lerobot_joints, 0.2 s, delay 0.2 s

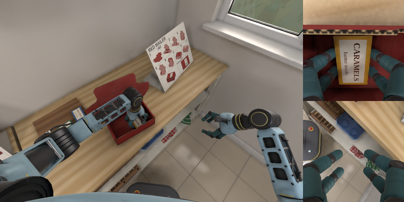R joints -8 29 3 116 57 -85 10, 418 -221 127, 24 50 -83, 96 0 28, 36, tips 19 -26 131, 19 26 131, -19 27 131, -19 -27 131. L joints 32 20 -51 80 36 -88 -10, 466 123 18, 0 0 -100, -62 78 0, 52, tips 19 33 130, 19 -35 131, -19 -35 131, -19 34 131. Torso joints 799. Base. Head 6 54. Camera 126 7 690, 58 6 -81, 10 -99 0
{"right_j1.pos": -7.6, "right_j2.pos": 29.4, "right_j3.pos": 2.8, "right_j4.pos": 116.4, "right_j5.pos": 57.4, "right_j6.pos": -85.4, "right_j7.pos": 9.6, "right_grip.pos": 32, "right_thumb_x.pos": 18.7, "right_thumb_y.pos": -26.1, "right_thumb_z.pos": 131.0, "right_index_x.pos": 18.6, "right_index_y.pos": 26.0, "right_index_z.pos": 131.0, "right_middle_x.pos": -18.6, "right_middle_y.pos": 26.6, "right_middle_z.pos": 131.5, "right_ring_x.pos": -18.6, "right_ring_y.pos": -26.5, "right_ring_z.pos": 131.4, "left_j1.pos": 32.0, "left_j2.pos": 20.2, "left_j3.pos": -51.1, "left_j4.pos": 79.9, "left_j5.pos": 36.4, "left_j6.pos": -87.9, "left_j7.pos": -10.3, "left_grip.pos": 47, "left_thumb_x.pos": 18.6, "left_thumb_y.pos": 33.2, "left_thumb_z.pos": 130.3, "left_index_x.pos": 18.6, "left_index_y.pos": -35.0, "left_index_z.pos": 131.0, "left_middle_x.pos": -18.6, "left_middle_y.pos": -34.5, "left_middle_z.pos": 131.0, "left_ring_x.pos": -18.6, "left_ring_y.pos": 33.7, "left_ring_z.pos": 130.8, "t1.pos": 799.2, "forward.pos": 0.0, "left.pos": 0.0, "turn_left.pos": 0.0, "pan.pos": 5.8, "tilt.pos": 53.9}

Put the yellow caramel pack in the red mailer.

{"right_j1.pos": -7.6, "right_j2.pos": 29.4, "right_j3.pos": 2.9, "right_j4.pos": 116.4, "right_j5.pos": 57.4, "right_j6.pos": -85.3, "right_j7.pos": 9.5, "right_grip.pos": 33, "right_thumb_x.pos": 18.7, "right_thumb_y.pos": -25.7, "right_thumb_z.pos": 130.8, "right_index_x.pos": 18.6, "right_index_y.pos": 26.0, "right_index_z.pos": 130.7, "right_middle_x.pos": -18.6, "right_middle_y.pos": 26.5, "right_middle_z.pos": 131.5, "right_ring_x.pos": -18.6, "right_ring_y.pos": -26.4, "right_ring_z.pos": 131.4, "left_j1.pos": 25.6, "left_j2.pos": 14.1, "left_j3.pos": -39.7, "left_j4.pos": 79.9, "left_j5.pos": 26.2, "left_j6.pos": -92.0, "left_j7.pos": -17.0, "left_grip.pos": 33, "left_thumb_x.pos": 18.6, "left_thumb_y.pos": 18.9, "left_thumb_z.pos": 127.3, "left_index_x.pos": 18.6, "left_index_y.pos": -10.0, "left_index_z.pos": 125.0, "left_middle_x.pos": -18.6, "left_middle_y.pos": -10.5, "left_middle_z.pos": 125.0, "left_ring_x.pos": -18.6, "left_ring_y.pos": 9.8, "left_ring_z.pos": 124.8, "t1.pos": 799.4, "forward.pos": 0.0, "left.pos": 0.1, "turn_left.pos": 0.0, "pan.pos": 5.8, "tilt.pos": 53.9}
